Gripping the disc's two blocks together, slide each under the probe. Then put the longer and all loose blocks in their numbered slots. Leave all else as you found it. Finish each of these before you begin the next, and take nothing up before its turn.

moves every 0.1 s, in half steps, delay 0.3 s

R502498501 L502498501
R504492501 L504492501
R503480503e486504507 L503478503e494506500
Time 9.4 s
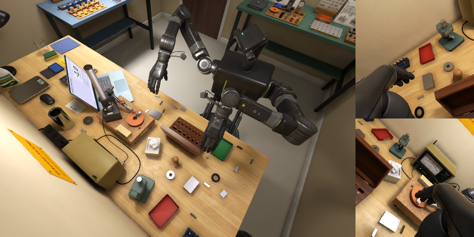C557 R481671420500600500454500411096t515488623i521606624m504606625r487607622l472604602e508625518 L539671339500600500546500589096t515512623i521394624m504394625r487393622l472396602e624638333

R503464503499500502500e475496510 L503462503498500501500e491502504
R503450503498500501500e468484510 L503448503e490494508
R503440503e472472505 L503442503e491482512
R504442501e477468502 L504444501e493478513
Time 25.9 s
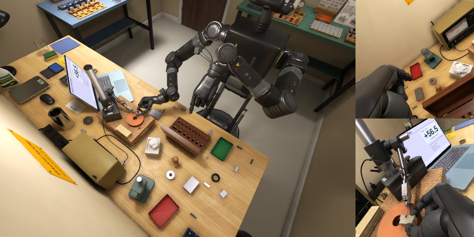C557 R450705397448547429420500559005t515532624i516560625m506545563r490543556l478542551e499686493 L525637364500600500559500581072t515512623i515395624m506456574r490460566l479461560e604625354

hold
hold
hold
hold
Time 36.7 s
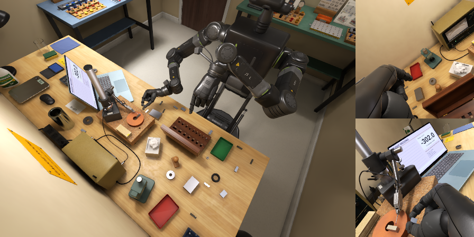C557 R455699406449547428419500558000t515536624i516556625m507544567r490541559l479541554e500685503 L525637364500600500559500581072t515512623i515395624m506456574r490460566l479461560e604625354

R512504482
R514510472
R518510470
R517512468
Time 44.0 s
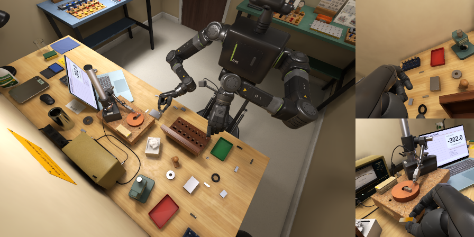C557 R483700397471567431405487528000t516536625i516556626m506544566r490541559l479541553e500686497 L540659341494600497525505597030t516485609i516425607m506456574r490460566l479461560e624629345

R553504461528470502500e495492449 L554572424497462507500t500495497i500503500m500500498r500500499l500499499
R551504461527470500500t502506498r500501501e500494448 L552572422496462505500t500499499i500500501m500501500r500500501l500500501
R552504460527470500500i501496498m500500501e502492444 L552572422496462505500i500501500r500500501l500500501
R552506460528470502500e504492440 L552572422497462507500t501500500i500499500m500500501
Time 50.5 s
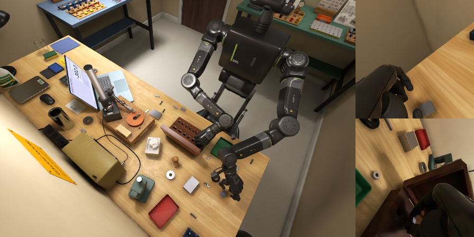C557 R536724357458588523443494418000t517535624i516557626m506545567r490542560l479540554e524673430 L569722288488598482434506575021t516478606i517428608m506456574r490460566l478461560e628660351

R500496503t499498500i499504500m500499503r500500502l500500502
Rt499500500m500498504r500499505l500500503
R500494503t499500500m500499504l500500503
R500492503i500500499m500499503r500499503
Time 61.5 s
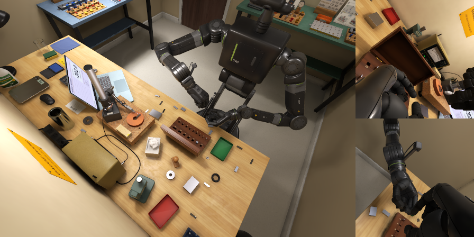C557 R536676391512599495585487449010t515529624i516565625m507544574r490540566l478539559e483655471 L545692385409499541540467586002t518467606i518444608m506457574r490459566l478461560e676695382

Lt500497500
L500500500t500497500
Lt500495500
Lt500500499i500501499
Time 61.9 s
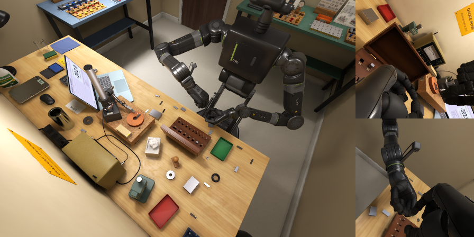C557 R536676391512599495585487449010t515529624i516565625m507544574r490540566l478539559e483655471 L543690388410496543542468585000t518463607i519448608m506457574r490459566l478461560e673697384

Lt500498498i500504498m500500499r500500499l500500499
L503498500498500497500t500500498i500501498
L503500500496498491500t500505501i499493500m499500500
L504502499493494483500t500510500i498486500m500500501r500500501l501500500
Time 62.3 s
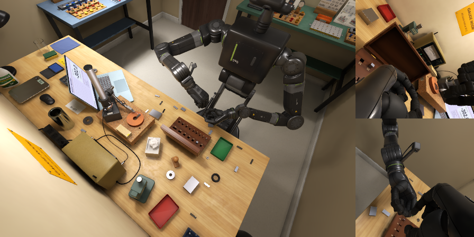C557 R536676391512599495585487449010t515529624i516565625m507544574r490540566l478539559e483655471 L543691388410496543542468585000t517461607i519448608m506457574r490459566l478461560e673697384

L506504495488492474500t500512501i498485501m500500501
L509504496484492465500t500508500i499491500
L509504496482492461500
L509506499482490461500e463486465
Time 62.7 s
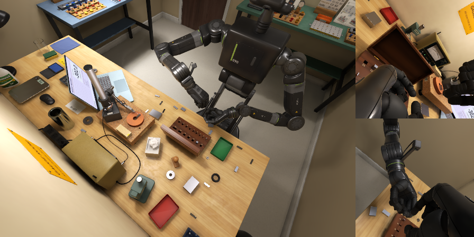C557 R536676391512599495585487449010t515529624i516565625m507544574r490540566l478539559e483655471 L543691388409502542539468586002t517466607i518442608m506457574r490459566l478461559e673696382

L507508500482490461500
L506506498482490461500
L506506498483490460500
L506506498485490462500
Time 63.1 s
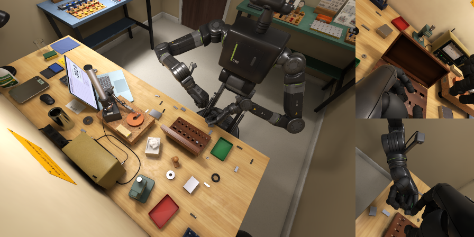C557 R536676391512599495585487449010t515529624i516565625m507544574r490540566l478539559e483655471 L545694387411532533524471593014t517473606i517433608m506457574r490459566l479461559e668692375

L504508499483490463500e431498486
L504508499482490461500
L506508498481490460500
L506510498480498462500
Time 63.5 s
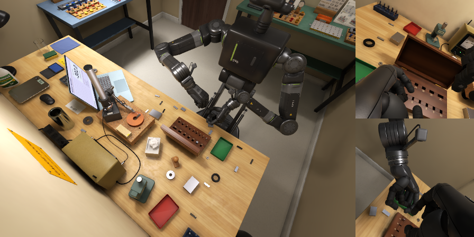C557 R536676391512599495585487448010t515529624i516565625m507544574r490540566l478539559e483655471 L546696386419554524512476596014t517473606i517433608m506457574r490459566l479461559e657692372

L506512495478506466500
L508512494477518475500e482478476
L510512493477528482500e509472469
L510514493479534488500e528470467
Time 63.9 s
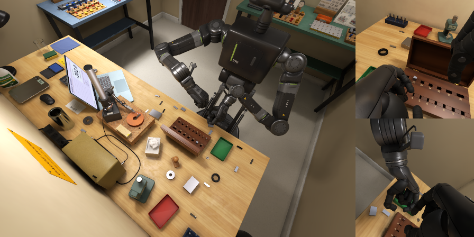C557 R536676391512599495585487449010t515529624i516565625m507544574r490540566l478539559e483655471 L548699385437577511503489599014t517473606i517433608m506457574r490459566l479461559e644692371

L509512496480536490500
L509512496481538491500
L509512496483538493500
L508512494482538496500
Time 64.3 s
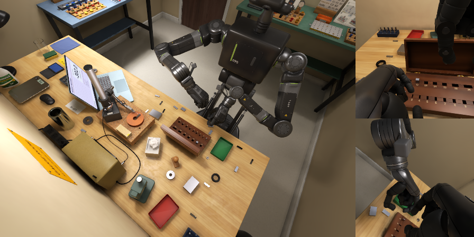C557 R536676391512599495585487449010t515529624i516565625m507544574r490540566l478539559e483655471 L550702383447585508518502598014t517473606i517433608m506457574r490459566l479461559e644687365

L508512497482540496500
L506512495481540494500e536464474
L508512494483538493500e531462475
L508512494483538493500e529462479
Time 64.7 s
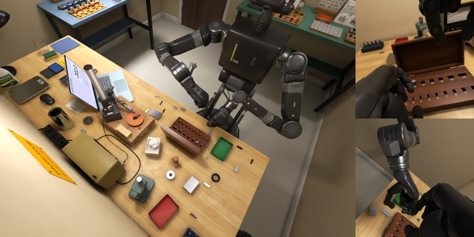C557 R536676391512599495585487449010t515529624i516565625m507544574r490540566l478539559e483655471 L551705383454588510542512590014t517473606i517433608m506457574r490459566l479461559e651682360

L508512497484538495500e529466482
L508512497482538496500e524466482
L508512497482538496500
L508512497481538494500
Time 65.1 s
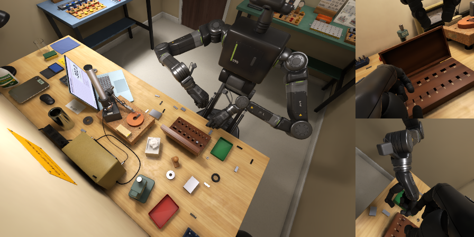C557 R536676391512599495585487449010t515529624i516565625m507544574r490540566l478539559e483655471 L553708381462592510568521571014t517473606i517433608m506457574r490459566l479461559e657675356

L508512497483540493500
L508512497483538493500
L508512497483538493500
L506512498483538493500
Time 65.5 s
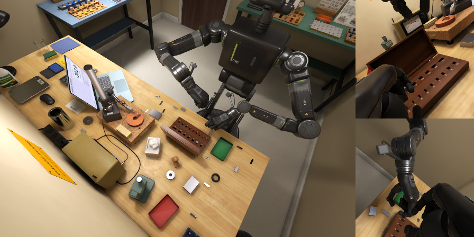C557 R536676391512599495585487448010t515529624i516565625m507544574r490540566l478539559e483655471 L554711381467594507584525548014t517473606i517433608m506457574r490459566l479461559e661668353

L506512498481540494500
L506512498482540496500
L508514497484538495500e489454481
L508514497483538493500
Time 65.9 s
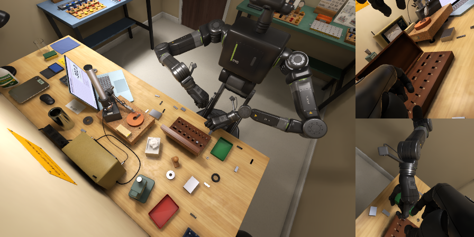C557 R536676390512599495585487448010t515529624i516565625m507544574r490540566l478539559e483655471 L556714380473596503594525521014t517473606i517433608m506457574r490459566l479461559e662662350

L506512498483538493500
L506512501481540494500
L506512498483538493500
L506514501483538493500
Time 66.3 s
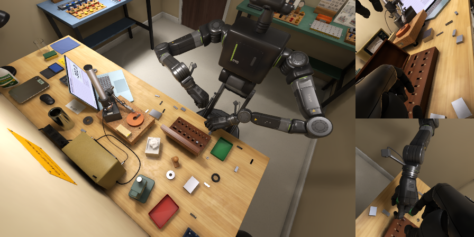C557 R536676390512599495585487448010t515529624i516565625m507544574r490540566l478539559e483655471 L557717379477597498597522493014t517473606i517433608m506457574r490459566l479461559e660654346

L504514499483538493500
L504516502483538493500
L503514500481538494500
L504512502485530496500
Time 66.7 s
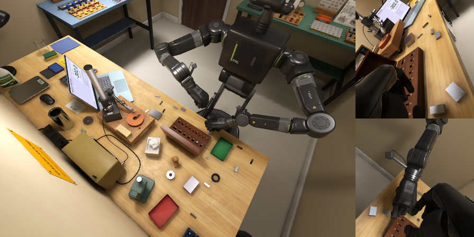C557 R536676390512599495585487448010t515529624i516565625m507544574r490540566l478539559e483655471 L558720378480598492592516465014t517473606i517433608m506457574r490459566l479461559e654644343

L504508502489522495500
L503504500495512496500
hold
L501498502500502500500
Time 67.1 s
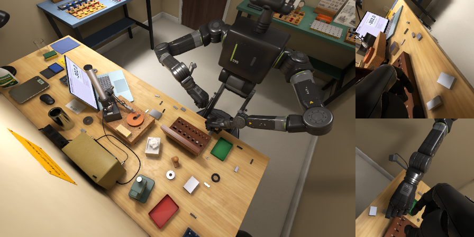C557 R536676390512599495585487449010t515529624i516565625m507544574r490540566l478539559e483655471 L558723378480597485583508445014t517473606i517433608m506457574r490459566l479461559e644633342

hold
hold
L503510500
L503524500
L503540500498502501500
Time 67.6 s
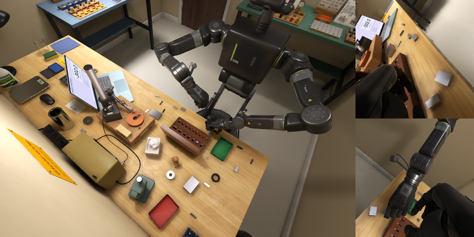C557 R536676391512599495585487449010t515529624i516565625m507544574r490540566l478539559e483655471 L559724378481597484580506440014t517473606i517433608m506457574r490459566l479461559e641630342

L501546502
L501544502
L501534502
L501522502
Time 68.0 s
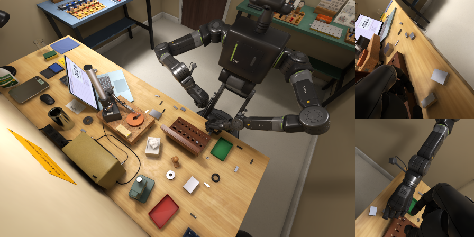C557 R536676391512599495585487448010t515529624i516565625m507544574r490540566l478539559e483655471 L559727378481597484580506440014t517473606i517433608m506457574r490459566l479461559e641634342

L501514502
L501506502
hold
Lt500498501i500503500
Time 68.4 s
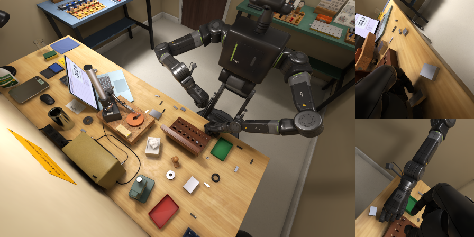C557 R536676390512599495585487448010t515529624i516565625m507544574r490540566l478539559e483655471 L559735378481597484579506439014t517473606i517433608m506457574r490459566l479461559e640641343

Lt501496501i501505500
hold
L501504502500500500500i501505500
Li500505500
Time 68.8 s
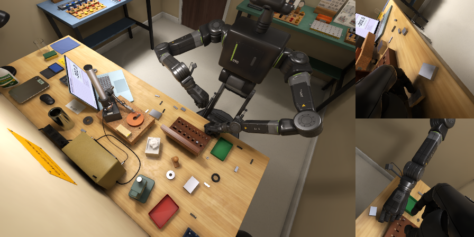C557 R536676391512599495585487449010t515529624i516565625m507544574r490540566l478539559e483655471 L559736378481597484579506440013t517473606i517433608m506457574r490459566l479461559e640641343

Lt501497501
Lt501497501i500505501
Lt501499500i500500501
Lt501499499i500502499m500500499r500500499
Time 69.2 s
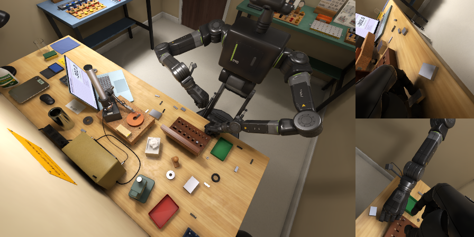C557 R536676391512599495585487449010t515529624i516565625m507544574r490540566l478539559e483655471 L559736378481597484579506439007t517470606i518439608m506457574r490459566l479461559e640641343

Lt501496498i501503498m500500497r500500497l500499498
L503504500t501495498i501505497l501500497
L503498500m500500497r500500497l501500497
L503494500m500500497r500500497l500500498
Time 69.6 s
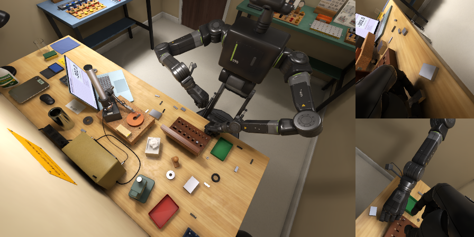C557 R536676391512599495585487448010t515529624i516565625m507544574r490540566l478539559e483655471 L559736378481597484579506439005t517468606i518441608m506457574r490459566l479461559e640641343

L501486502t501497498m500500497r500500497l500500498
L501478502t500499499i501504498m500500497r500500497l500500498
L501460502t499501499i500503499m500500497r500500497l500499498
L503448500r500499498
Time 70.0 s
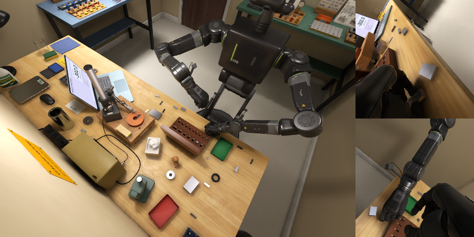C557 R536676390512599495585487448010t515529624i516565625m507544574r490540566l478539559e483655471 L559736378481597484579506439003t518467606i518441607m506456570r490460562l479461556e640641343

L501446502m500499499
L501460502t500498500
L501476502
hold
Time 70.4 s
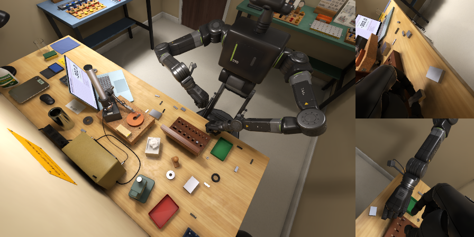C557 R536676390512599495585487448010t515529624i516565625m507544574r490540566l478539559e483655471 L559731378480597484579506439004t517468606i518441607m506456567r490460559l479460553e641635342

hold
hold
R503498500502498503500 L500496500503496500500
R504498499505494506500 L498492501506488501500
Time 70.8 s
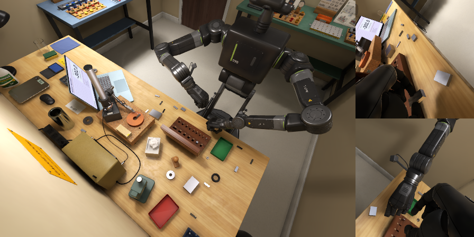C557 R536676391512599495585487448010t515529624i516565625m507544574r490540566l478539559e483655471 L559724378481597484579506440004t517468606i518441608m506456566r490459559l479460553e641630342

R509498496507488513500 L501486502510478503500
R511500495509484516500 L501482502514468505500e556550502
R511498495508486514500 L503480500515462507500e559558507
R508498497505490511500 L501480502516462508500
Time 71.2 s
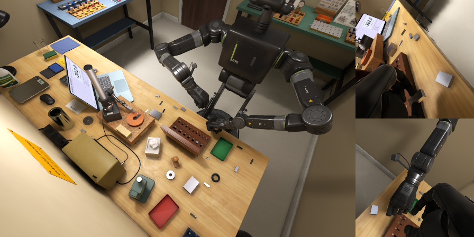C557 R536676390509600497586490450010t515529624i516565625m507544574r490540566l478539559e483654470 L558723378481597485582507444004t517467606i518441608m506456566r490459559l479460553e642631342

R506498501 L500480503516462508500
L498480501516460505500
L497478502516460505500
R498498501500500500500 L497478502516460505500
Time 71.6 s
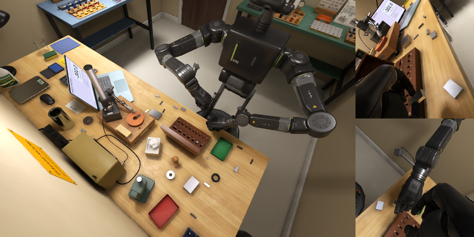C557 R537676389501600502591500458010t515529624i516565625m507544574r490540566l478539559e484652463 L559720378480598491593516467004t517467606i518441608m506456566r490459559l479460553e653642343

L498480504516462508500
L498480504516462508500
L499480506517462507500
L497480507516460505500
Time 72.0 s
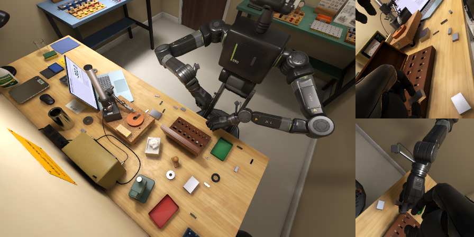C557 R537676389500600503591501458010t515529624i516565625m507544574r490540566l478539559e484652462 L558716378478598496598521495004t517467606i518441608m506456566r490459559l479460553e660652346

L496480505516462505500e498530511
L496480505515462507500e495530511
L496480505515462507500e493528510
L497480507516460505500
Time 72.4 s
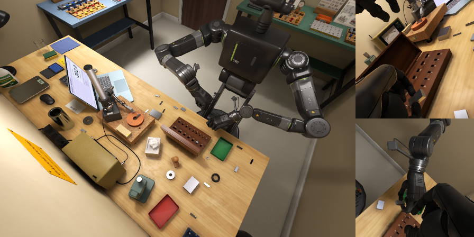C557 R537676389500600503591501458010t515529624i516565625m507544574r490540566l478539559e484651462 L558713379475597501595524519004t517467606i518441608m506456566r490459559l479460553e663659349

L497480507517460507500
L497482507516462505500
L497480507516460505500
L496480508516460505500
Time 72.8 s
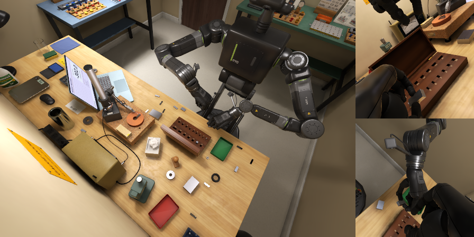C557 R537676389500600503591501458010t515529624i516565625m507544574r490540566l478539559e484652462 L557709380470595504585525546004t517467606i518441608m506456566r490459559l479460553e662665351

L496480508516460505500e468530513
L495482506515462507500t500498498i501504498r499499501e465526513
L495482506515462507500i501504499
L495482506516462505500t500499499m500500501
